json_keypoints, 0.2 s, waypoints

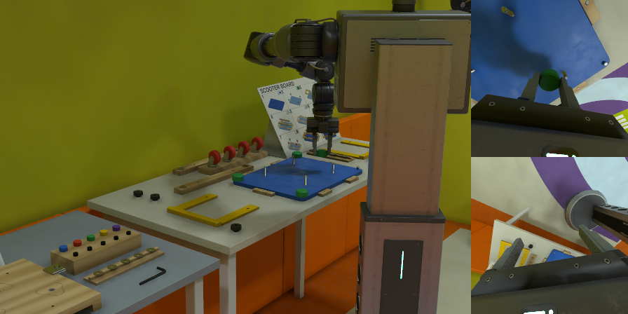R 461 -259 342, 0 0 -100, -100 -5 0, 110. L 440 185 93, 0 0 -100, -1 -100 0, 39. Base. Camera -1859 338 727, 96 7 -28, 7 -100 0
{"right": {"points": [461.2, -258.7, 462.4, 526.3, -255.6, 342.5, 396.5, -262.3, 342.3]}, "left": {"points": [440.1, 185.9, 213.2, 439.4, 156.2, 93.3, 439.8, 214.7, 93.1]}, "base": [0.0, 0.0, 0.000]}

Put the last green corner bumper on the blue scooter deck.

{"right": {"points": [461.1, -259.0, 462.3, 526.2, -255.9, 342.4, 396.4, -262.5, 342.2]}, "left": {"points": [454.7, 123.6, 206.1, 452.7, 98.8, 86.1, 456.6, 148.0, 86.0]}}
